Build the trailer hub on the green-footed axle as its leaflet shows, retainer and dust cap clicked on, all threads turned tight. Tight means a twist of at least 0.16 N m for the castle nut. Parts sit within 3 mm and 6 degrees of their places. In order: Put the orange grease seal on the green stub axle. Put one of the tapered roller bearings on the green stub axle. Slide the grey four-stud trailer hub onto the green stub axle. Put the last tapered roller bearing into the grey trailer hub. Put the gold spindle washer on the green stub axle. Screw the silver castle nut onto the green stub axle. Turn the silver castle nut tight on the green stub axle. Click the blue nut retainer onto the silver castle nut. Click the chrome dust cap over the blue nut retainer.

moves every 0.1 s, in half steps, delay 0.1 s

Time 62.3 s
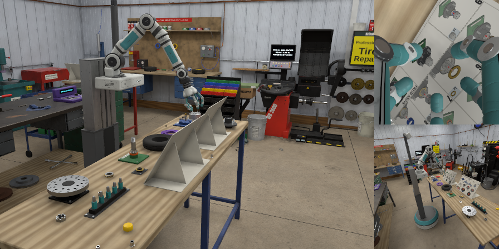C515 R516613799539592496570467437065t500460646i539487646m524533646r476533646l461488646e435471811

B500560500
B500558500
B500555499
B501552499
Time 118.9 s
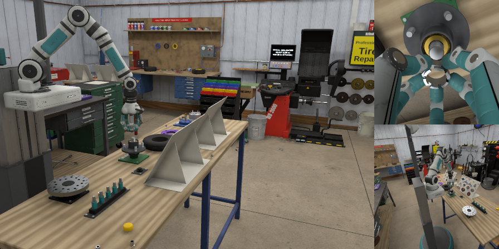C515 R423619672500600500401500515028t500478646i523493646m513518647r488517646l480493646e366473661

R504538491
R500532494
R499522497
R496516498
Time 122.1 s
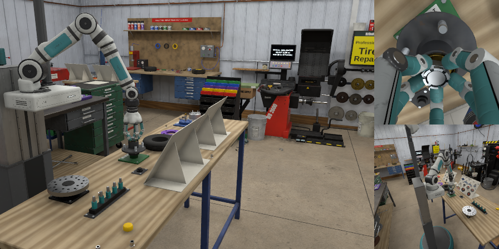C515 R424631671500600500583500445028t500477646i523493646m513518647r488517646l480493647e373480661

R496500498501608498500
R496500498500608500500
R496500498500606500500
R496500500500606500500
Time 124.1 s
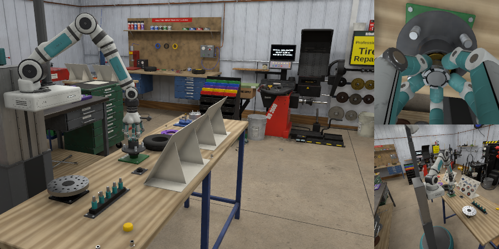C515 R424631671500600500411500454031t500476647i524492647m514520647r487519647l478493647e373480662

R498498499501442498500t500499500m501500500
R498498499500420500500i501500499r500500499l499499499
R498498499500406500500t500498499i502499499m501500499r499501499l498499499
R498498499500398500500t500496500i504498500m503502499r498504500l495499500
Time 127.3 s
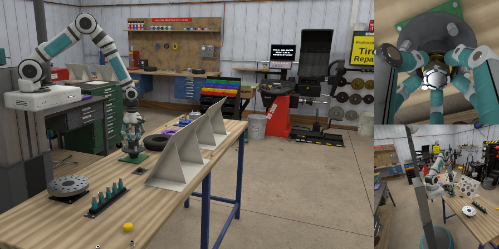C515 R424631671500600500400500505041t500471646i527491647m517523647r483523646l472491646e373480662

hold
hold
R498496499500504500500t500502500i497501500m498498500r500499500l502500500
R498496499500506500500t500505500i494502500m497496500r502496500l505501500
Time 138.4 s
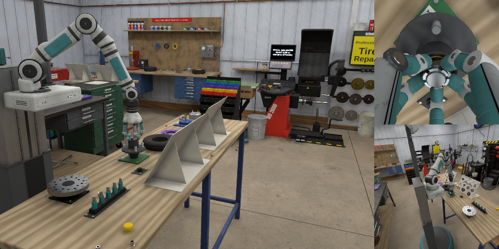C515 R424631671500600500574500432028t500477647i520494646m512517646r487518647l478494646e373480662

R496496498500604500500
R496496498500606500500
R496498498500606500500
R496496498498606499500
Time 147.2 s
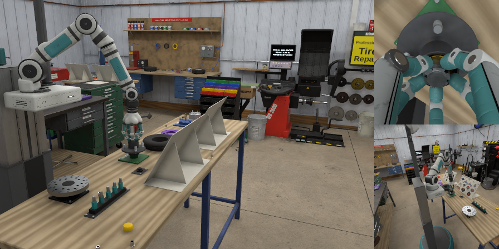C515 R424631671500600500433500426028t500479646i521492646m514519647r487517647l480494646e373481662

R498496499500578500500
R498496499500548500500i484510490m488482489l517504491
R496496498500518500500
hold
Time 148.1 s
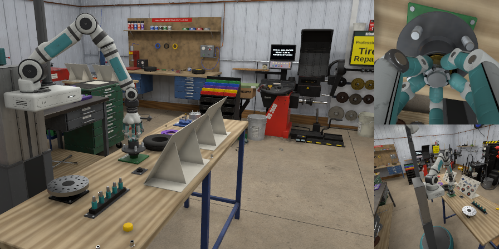C515 R424631671500600500410500456029t500479647i522493646m515519647r487517647l480494646e373480662

R498494499500492500500i501500500
R496494498500488500500t500499500m500500499r500500499
R496494498500476500500i501500499m500500499r500501499l500500499
R496496498500462500500t500498500i502499500m501501500r500502500l498499500
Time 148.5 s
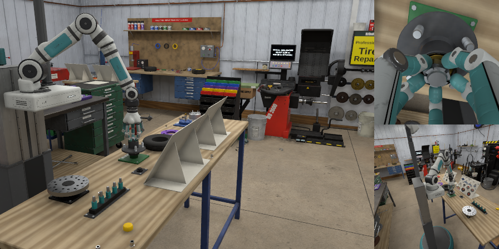C515 R424631671500600500414500449032t500477647i523492647m515521648r485518647l478493647e373480662

R496498498500436500500t500494500i505498500m503504500r498506500l494498500
R498500499500412500500i504499500m502503500r498506500
R498498499500400500500r498504500
R496498498500396500500m500500499r499501500
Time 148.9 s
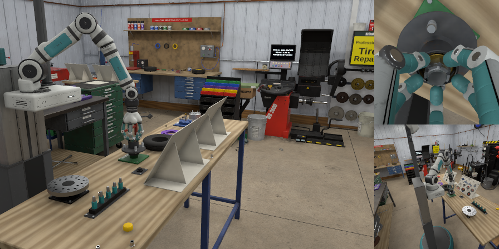C515 R424631671500600500451500413042t500472647i527491646m517524647r483524647l474491646e373480662

R496498498502396501500
R496498498502396501500
R499498497500396500500
R498498499500396500500
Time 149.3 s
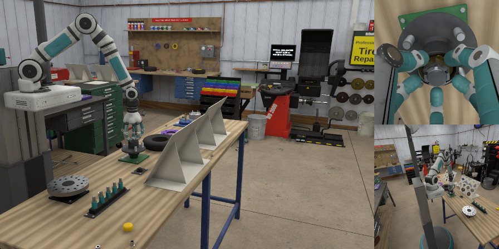C515 R424631671500600500527500404042t500471647i527491646m517524646r483524647l472491646e373480662

R496498498500396500500
R496498498501396498500
R498498499500396500500
R498498499500394500500
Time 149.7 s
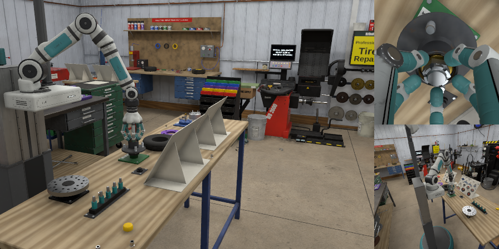C515 R424631671500600500587500451042t500471647i527491646m517524646r483524647l472491646e373480662

R496498498500394500500
R496498498500396500500
R498498499500396500500
R498498499500396500500
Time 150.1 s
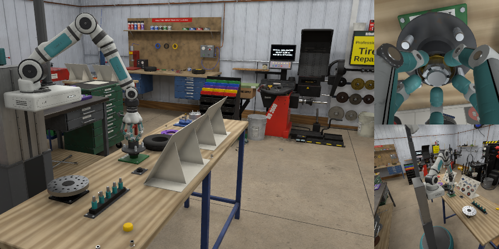C515 R424631671500600500596500527042t500471647i527491646m517524646r483524647l472491646e373480662

R496498498500396500500
R496498498500396500500
R498496499500398500500
R498496499500412500500
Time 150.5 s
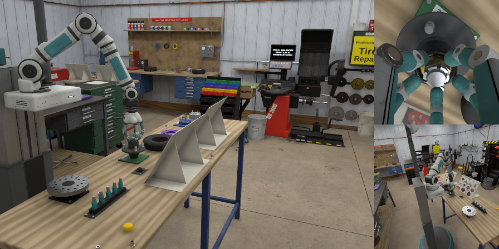C515 R424631671500600500549500587042t500471647i527491646m517524646r483524647l472491646e373480662

R496498498500430500500
R496498498500460500500
hold
hold
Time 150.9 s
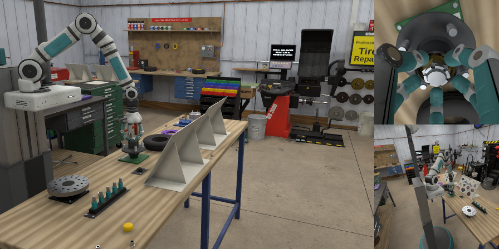C515 R424631671500600500509500600042t500471647i527491646m517524646r483524647l472491646e373480662

R498500499500504500500t500503500i499500500m499499500r501498500l501500500
R498502499500506500500t500506500i496501500m498496500r503496500l504501500
R496502498500508500500r503496500
R496502498500508500500t500506500i495502500m497496500r503496500l504502500
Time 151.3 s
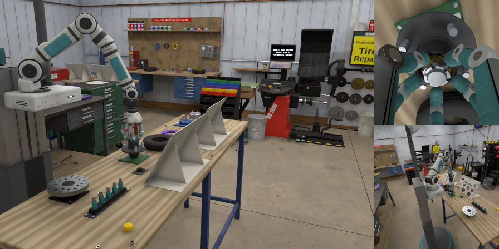C515 R424631671500600500512500599036t500475647i526492647m516522647r484522647l474492647e373480662

R496500498500510500500t500506500i495502500m497496500r503495500l505502500
R498498499501514498500t500501499i498501500m499500500r503496500
R498498499501524498500t500500499i500500499m500501500r501499500l505501500
R498498499500534500500t500506498i495502498m497496498r503496498l503501499
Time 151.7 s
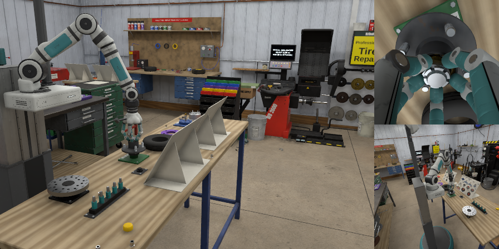C515 R424631671500600500521500598031t500477648i523492647m515520647r486519648l478493647e373480662

R498498499500554500500t500512496i488505494m493489495r507490494l509503495
R496498500500570500500t500513495i484506493m491487493r508488493l512503493
R497498501500582500500t500513494i484506492m491487493r509488492l512503493
R497498501500586500500t500514493i484507491m491485491r510486491l514503492
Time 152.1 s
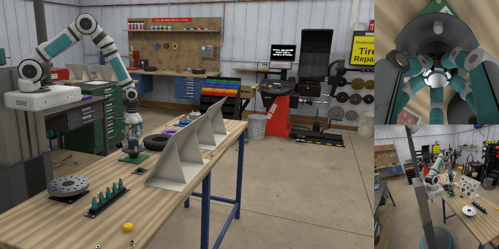C515 R424631670500600500567501574028t500479647i522492647m513520647r487518647l480494646e373481662

R497498501501588498500t500515492i483508490m491484490r511485490l516504491
R498498499501590498500i482508490m491483490r512485490
R498498499500590500500
R498498499500588500500
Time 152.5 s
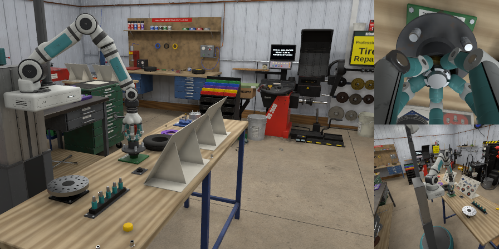C515 R424632670500600500597500525028t500479647i521492646m512520646r487517647l480494646e373481662

R498498499500580500500
R498498499500568500500
R498498499501542498500t500513494i485508492m494485492r510487492l513503493
Rt500512494i487507493m495486493r509489492l512503494
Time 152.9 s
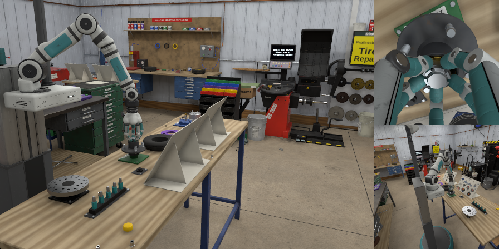C515 R424632671499600500596501471028t500479647i521492646m512520646r487517647l480494646e373481662

Rt500513493i485508492m494484492r510487491l513503493
Rt500512494i487507493m495485493r509488492l512503494
R500496500500500500500t500516492i481509489m491481489r513484489l517505490
R500496500500508500500t500526484i468513477m483470477r521473477l530509478
R500498500500516500500t500535474i458516462m476461462r527464461l541512463
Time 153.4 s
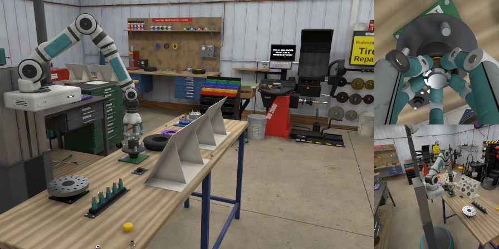C515 R424632671500600500594501466027t500479647i521492646m512519646r487517646l480494646e373481661

R500496500500528500500i458517462m476461462
R500496500498542499500t500535474l540512464
R500496500498566499500m477461462
R500496500501584498500i460519463
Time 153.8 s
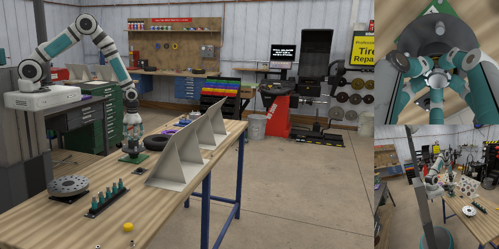C515 R424632671499600500583500444026t500480646i519491646m512519646r488517646l482494645e374481662

R500496500501574498500
R500496500500554500500
R501496498500546500500i460521463m476461461r525464462l539510465
R501496498500544500500i461522463r524463462l539508466
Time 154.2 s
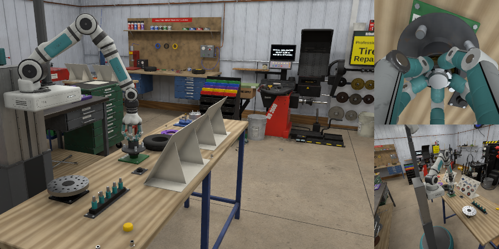C515 R424632671500600500543501410026t500480646i519488646m514518646r490518646l482496645e374481661

R503494499498538499500
R503494499498534499500i462525462m473463461r522462462l539507466
R503496499501530498500
R503496499501524498500i462527462r521462462l539506466
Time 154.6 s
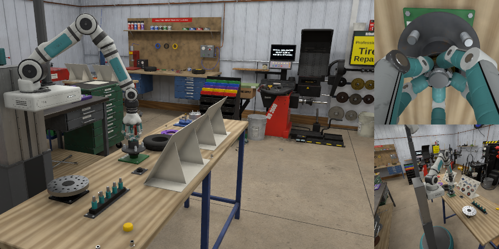C515 R423632671500600500519500402026t500480646i519488645m515518646r491518646l482496645e373481662

hold
R503494499500506500500i462529462r519461463l539503467
hold
Ri463530461m470464460l539502467
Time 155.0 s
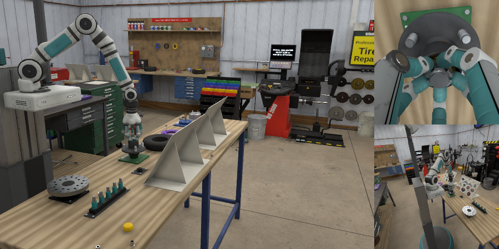C515 R423632671500600500515500401026t500480646i519487646m517517646r492518645l483497644e373481662

Rt500527482i466525469m476470473r518469473l531505477
Rt500510495i488510493m491488493r506487493l512501494
R503494497500506500500t500499500i500500501m500499500r500499500l500499500
Ri501500500m500499500r499500500l500499500
R504492500500502500500m499500500l500499500
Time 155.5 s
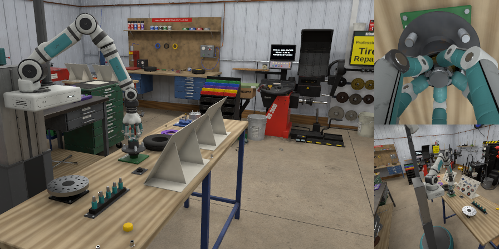C515 R423632671500600500513500401030t500478647i520485647m518518647r491520647l480497646e373481661

R503484499t500500499i500501499m500501499r500500499l500500499
R503472499t500498499i502501499m501502499r499501499l499499499
R500450500499500497500t500493499i507500500m503506500r495504499l495497499
R501432503500496496500t500490500i511501500m504509500r491507500l490494500
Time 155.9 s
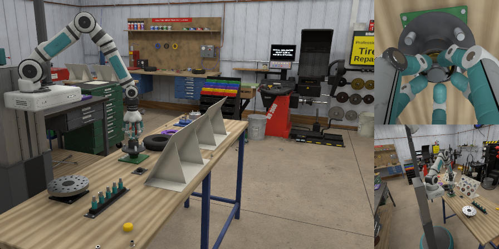C515 R425626671500600500513500401035t500475646i522487646m518520646r489521646l479496645e370477661

R508434512501492492500t500491501i510502501r491506501l489494502
R519448521503488486500m501505500
R534466533503484482500t500498500m499501500l496498501
R544484546503480477500i501501500m499500500
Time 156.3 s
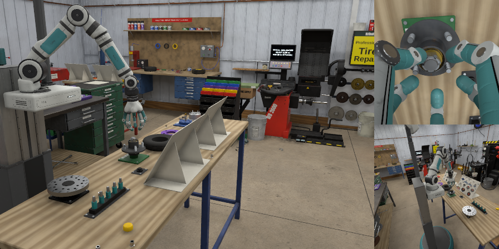C515 R430614676510599502522500402051t500466647i532489646m521528646r481527646l468490647e363470662

R550508553503476477500
R549528555502476479500
R538540544502478484500
R525542530501480487500
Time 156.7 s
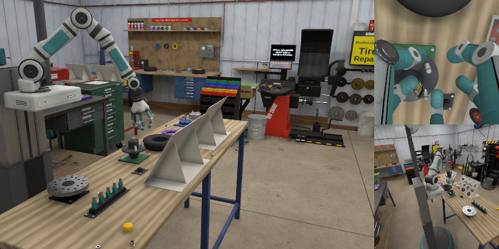C515 R441620687523597506538497408051t500466646i532489646m520527646r481527646l468490647e368476667

R514534514499486491500
R505520509500492496500
R498508504
hold
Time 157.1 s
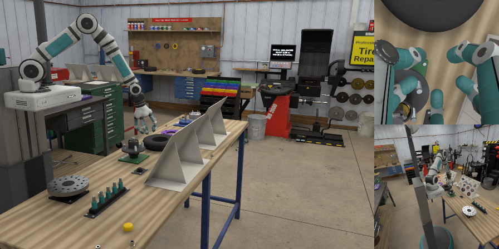C515 R443625690526596508545495411051t500466646i532489646m520527646r481527646l468490647e371480669

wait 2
B500501500
B500505500
B500511500
B500517500
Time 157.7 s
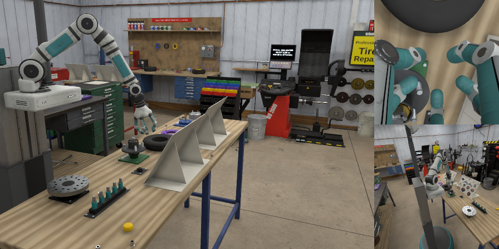C515 R443625690527596508545495411051t500466646i532489646m520527646r481527646l468490647e372480671

R499498502 B499523500
B499528500
B499533500
B500537500
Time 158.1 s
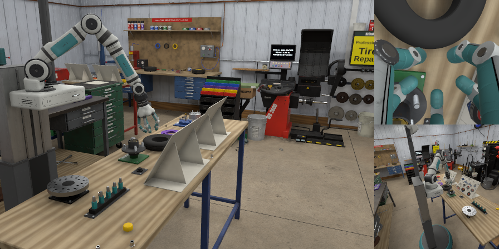C515 R448625701526596508545495411051t500466646i532489646m520527646r481527646l468490647e377480682

B500542500
B499546500
B499549499
B499552499
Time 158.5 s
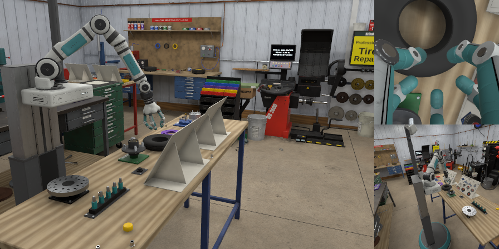C515 R456625720526596508545495411051t500466646i532489646m520527646r481527646l468490647e384480700

B499555500
B499556500
B499558500
B499559500
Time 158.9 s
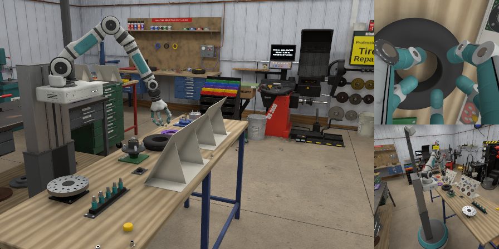C515 R464625740526596508544495411051t500466646i532489646m520527646r481527646l468490647e393480722

B499559500
B499558499
B499557499
B499556500
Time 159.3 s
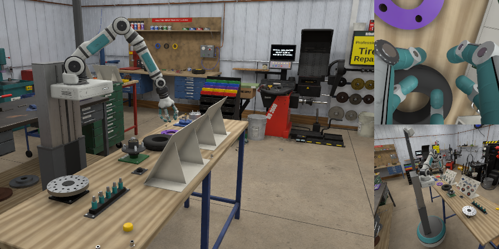C515 R475625766526596508544495410051t500466646i532489646m520527646r481527646l468490647e403480745

B499554500
B499552500
B499549500
B499545500
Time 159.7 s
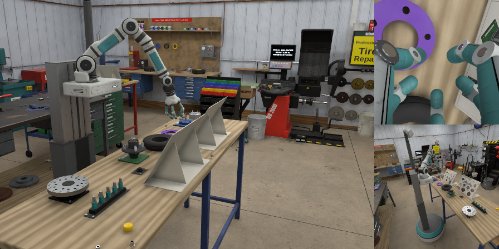C515 R483625785526596508544495411051t500466646i532489646m520527646r481527646l468490647e412480766

B499540500
B499536500
B500532500
B500527500
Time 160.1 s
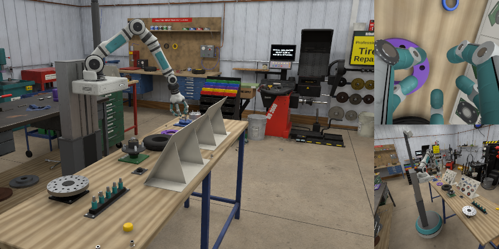C515 R489625801526596508544495411051t500466646i532489646m520527646r481527646l468490647e418480781

B500521500
B499515500
B499510500
hold
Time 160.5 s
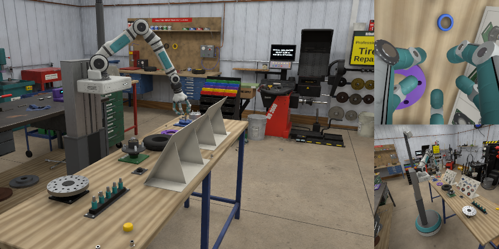C515 R493625809526596508544495411051t500466646i532489646m520527646r481527646l468490647e421480788

hold
hold
hold
hold
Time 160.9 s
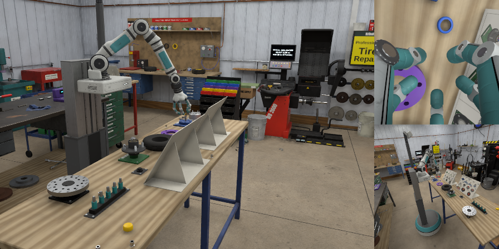C515 R493625809527596508544495410051t500466646i532489646m520527646r481527646l468490647e421480788

R499500502499498502500
R503504503497494503500
R510512508496488505500
R517522516494482510500
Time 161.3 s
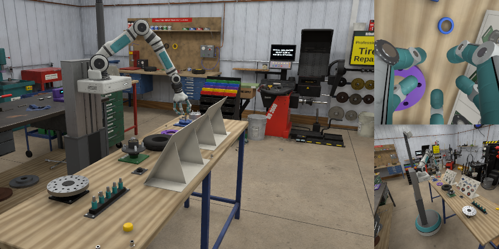C515 R493626810525597507547494412051t500466646i532489646m520527646r481527646l468490647e422482789

R526538526492478514500
R534552533491476516500
R537558537491476518500
R536554534492478518500
